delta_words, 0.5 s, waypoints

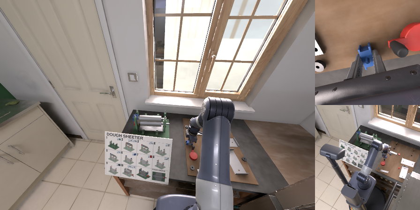R 261 761 488, 0 100 -1, -6 -1 -100, 25. Base. Camera 798, 0 61 79, 100 0 0

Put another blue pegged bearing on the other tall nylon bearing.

R left 2 up 17 away 4 ccw 1 close 13 B500500500
